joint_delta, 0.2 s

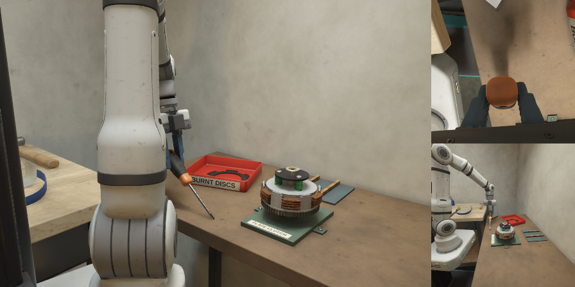R joints -54 5 121 -9 64 -41, 299 272 106, 3 -21 -98, 99 16 -1, 32. Torso joints 392. Camera -158 -445 384, 61 75 -26, 78 -63 2

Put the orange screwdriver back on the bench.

R500524530538403487494
